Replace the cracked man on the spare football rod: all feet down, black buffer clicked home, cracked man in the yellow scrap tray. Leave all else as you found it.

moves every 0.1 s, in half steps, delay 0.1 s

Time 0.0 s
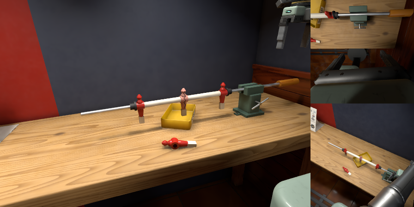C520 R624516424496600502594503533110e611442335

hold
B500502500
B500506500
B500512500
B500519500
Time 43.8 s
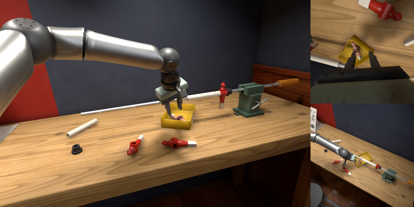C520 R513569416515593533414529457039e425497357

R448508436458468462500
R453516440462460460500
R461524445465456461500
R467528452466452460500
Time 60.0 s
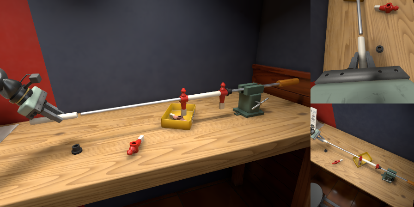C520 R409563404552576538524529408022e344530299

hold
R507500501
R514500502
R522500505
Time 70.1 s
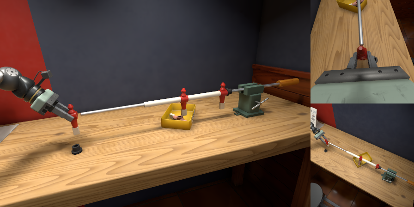C520 R418564407567572519526501403029e351512310

hold
R508500503500498500500
R515500504499498498500
R520500504
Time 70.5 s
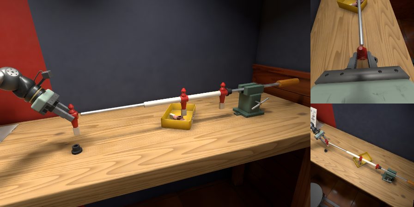C520 R420564407567572519527501404029e352512311

R522500505
R528500507
R537500509
R560498516
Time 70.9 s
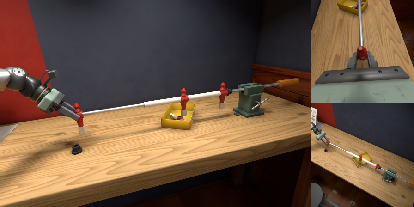C520 R424565408567572519527500404029e353512313

R581498522
R595500524
R599500525
R600500526e551482558
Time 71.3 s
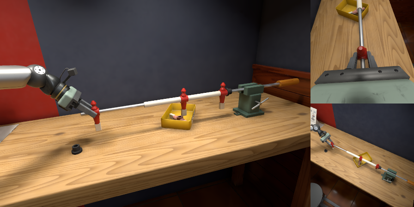C520 R444564413567572519526500404029e362509326

R600500526e557480557
R600498526
R598498525
R585498522
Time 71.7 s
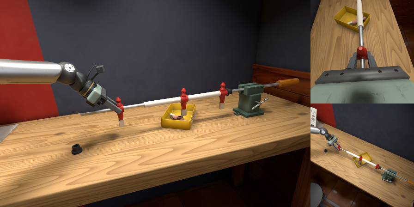C520 R463565419567572518526500404029e372506336

R569500516
R548500513
R530500508
R512498503
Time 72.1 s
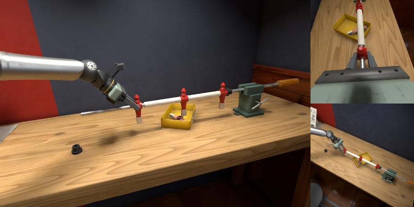C520 R480564423567572519527500404029e383505345

hold
hold
hold
R500500500500500500521
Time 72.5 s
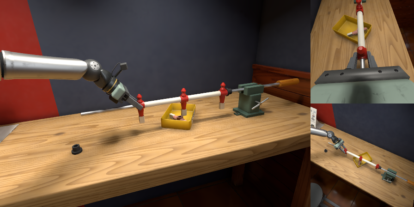C520 R481564423567572519527500404029e383505345

hold
hold
hold
R498500501
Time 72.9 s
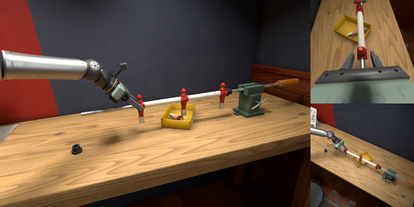C520 R481564423567572519527500404050e383505345

R490490498
R480480494503502501500
R474476492511508504500
R471476489521516508500
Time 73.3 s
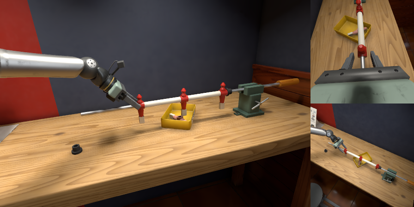C520 R477561422567572520524504403050e380504342

R456478481537530514500
R440478470551540520500e448490449
R428486463557544524500e438494436
R424492456558546526500e434502429
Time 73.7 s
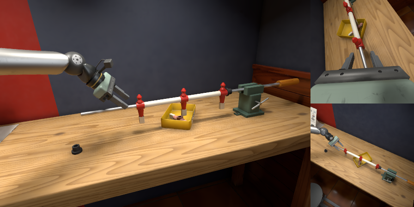C520 R465556416563573528494540409050e369502331

R420500451557548529500e433510423
R418508447556548531500e436516419
R418516447554546532500
R420524451554546535500
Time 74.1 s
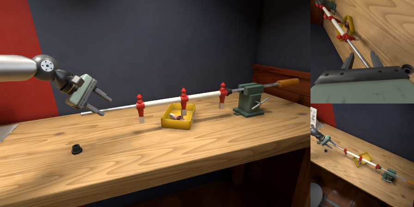C520 R449557406558573537458566438050e358504318

R424532454553546537500
R431538459551546538500
R438544465550546541500
R445548471549546544500
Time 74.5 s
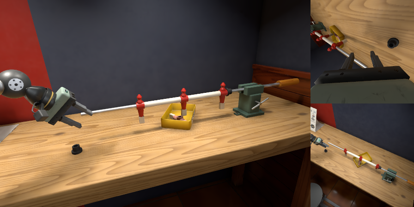C520 R431566395551571548421561493050e345514296

R452550478548546546500
R459552484546544547500
R470548492542542549500
R477540497539540546500e497508488
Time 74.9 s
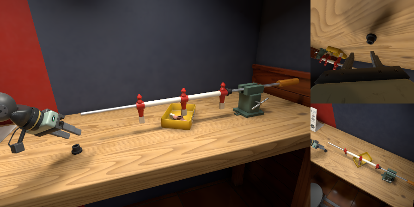C520 R422577391543569557411524538050e342519287

R487528501529530535500e497508495
R495514503519518522500e500504500
R501506502508508512500
hold
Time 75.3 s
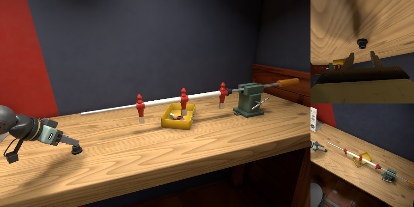C520 R420581392540568561416500555050e342520287

hold
hold
R502510504
R504522509
R506530513
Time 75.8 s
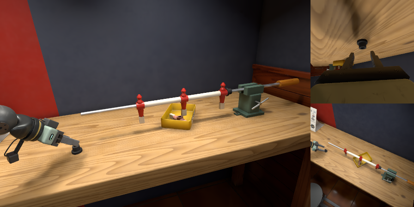C520 R420583392540568561416500554050e342522288

R506532513e499534518
R503526512
R502518508
R502510504
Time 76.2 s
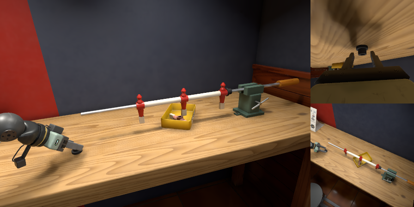C520 R421589395540568561416500554050e342527291

hold
hold
hold
R500500500500500500460
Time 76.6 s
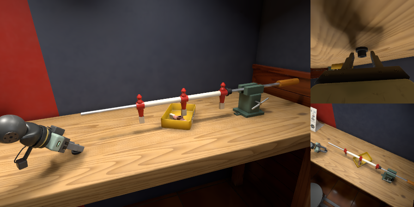C520 R422590395540568561416500554050e342527292

R500500500500500500460
R500500500500500500468
hold
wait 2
R500488500
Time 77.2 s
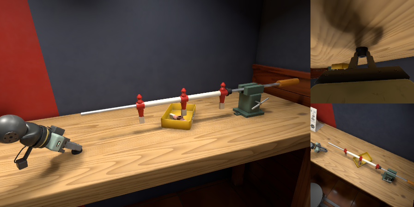C520 R422590395540568561416500554024e342527292

R500476500498498496500e500484496
R498472501491488486500e499490494
R495472503482478475500e499494494
R490466507472466462500e498494492
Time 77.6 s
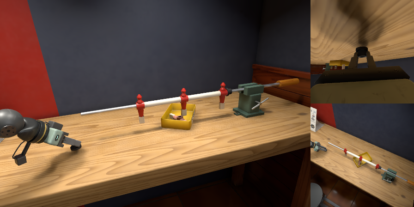C520 R421584395541568560412512546024e342525291

R485458511463456453500e500496496
R483456515459454450500e501494497
R482458517458452451500e501494502
R482462517457452454500e501498506
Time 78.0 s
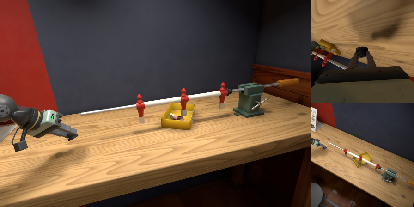C520 R418576398546570555413549511024e342524290

R484466518457452454500e502494510
R488472521455452455500e505486515
R492476521456452457500
R497480517454452457500
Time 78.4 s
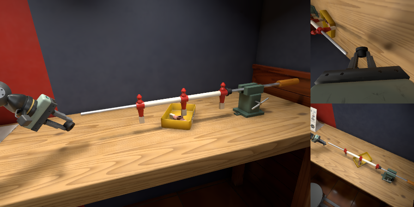C520 R415568403552570549446571455024e343521293

R500484515452452458500
R507488515451452461500
R508490512452450463500
R511492510452452463500
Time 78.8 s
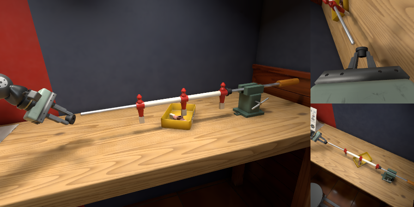C520 R415565406556571543485560421024e345517297

R512496508454456466500
R511498506465466477500
R507498501478480486500
R503500501488490492500
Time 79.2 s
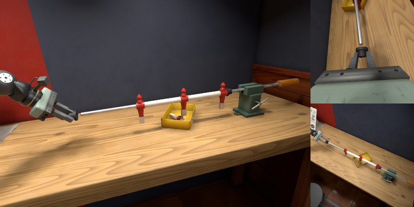C520 R418564407559570539521533408024e348511301

hold
hold
hold
R507498501501500497500
R516498501
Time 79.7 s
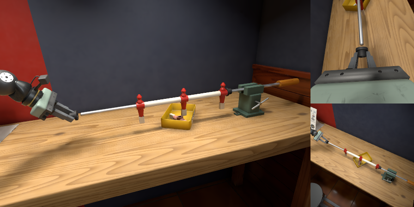C520 R418564407560570538525529408024e348511302

R521500503
R525500506
R528500509
R535500510e515484522
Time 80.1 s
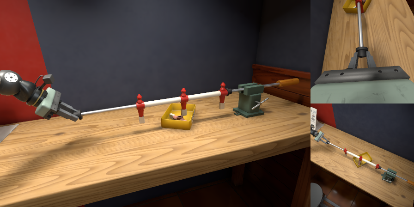C520 R423564408561570538525529408024e350509305

R560500514e526476537
R582500520e535472552
R595500524e546466560
R598500525
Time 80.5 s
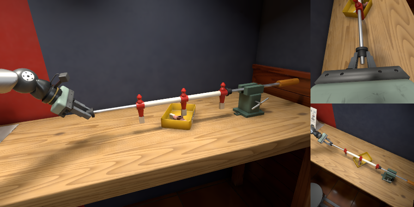C520 R435564411561570538525529408024e355505312

R600498526
R600498526
R593500525
R583500521
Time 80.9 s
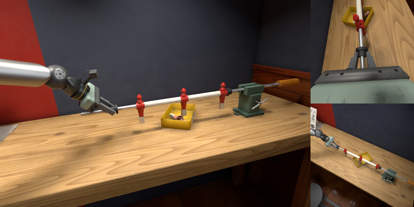C520 R460564418561570538525529408024e371497330

R561500514
R542498509e535486523
R530498508e527488516
R526500508e522492514
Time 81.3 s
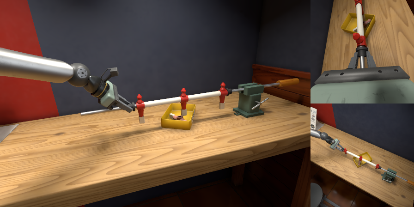C520 R472564422560570538525529408024e379494336

R528500507e520496515
R535500508
R535500508
hold
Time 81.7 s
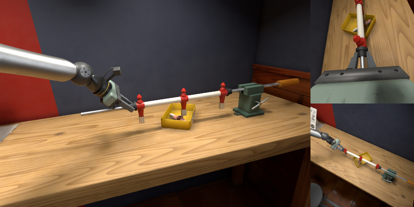C520 R473564422559571538525529408024e380493337

hold
R525500506
R515500504
R507500501
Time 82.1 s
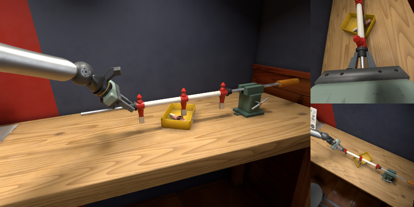C520 R473564422559571538525529408024e380493336

R499500498
R499500498
hold
hold
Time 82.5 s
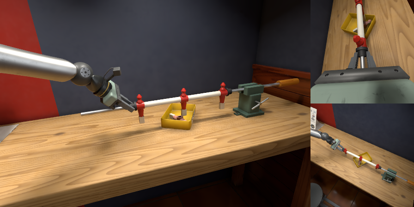C520 R473564422560570538525529408024e379494336

R499500498501502497526
hold
hold
hold
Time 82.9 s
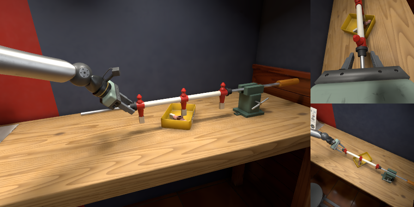C520 R472564421560570538525529408050e378494336

R497494497
R488486492
R479474488
R473462484
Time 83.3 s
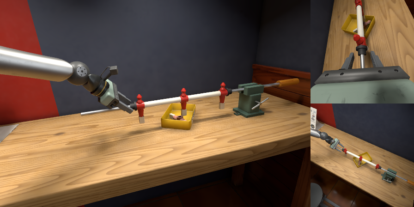C520 R470562420561570538525529408050e377494334

R467448480
R460434475
R456428472e473476446
R457428474
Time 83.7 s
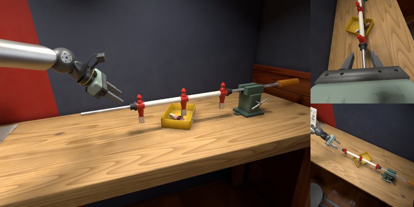C520 R462549415561570539525530408050e371491326

R466440478
R476460487
R488480492
R495492498
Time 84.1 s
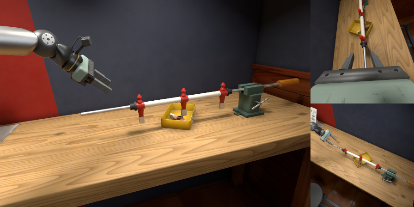C520 R455538411561570538525529408050e366487316

hold
hold
hold
hold
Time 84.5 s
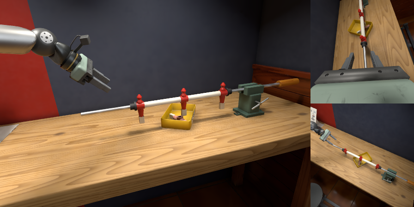C520 R455537411561570538525529408050e366487316

hold
hold
hold
hold
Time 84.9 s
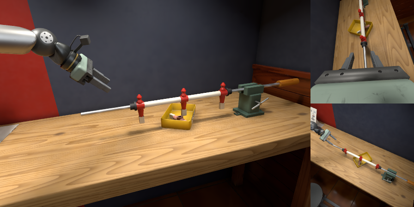C520 R455537411561570538525529408050e366488316

hold
hold
hold
hold
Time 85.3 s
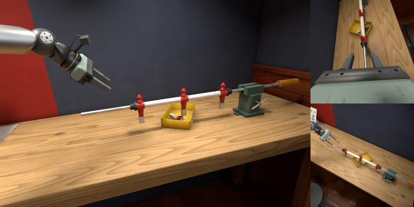C520 R455537411561570538525529408050e366488316

done
